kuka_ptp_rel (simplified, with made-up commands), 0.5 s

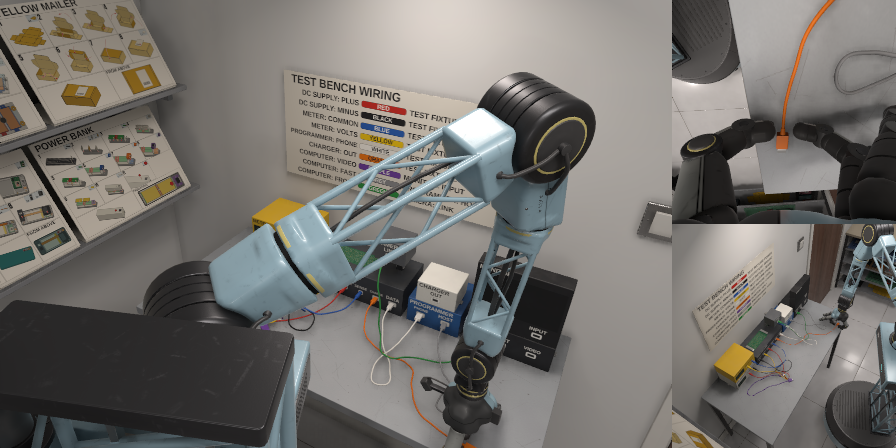R joints 62 59 6 122 52 -6 -85, 339 -412 3, 4 -3 -100, 90 -44 5, 21, tips 0 -23 156, 30 125 157, 0 21 160, -30 124 158. Torso joints 678. Base. Camera -403 -237 975, 85 12 -52, 15 -99 2

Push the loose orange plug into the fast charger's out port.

PTP_REL {A1 -0.44, A2 -0.43, A3 -0.54, A4 -0.02, A5 0.18, A6 0.64, A7 0.02}
GRIP(14.5)
SET_thumb({thumb_x 0.0, thumb_y 4.3, thumb_z 0.1})
SET_middle({middle_x 0.0, middle_y -5.6, middle_z -0.3})
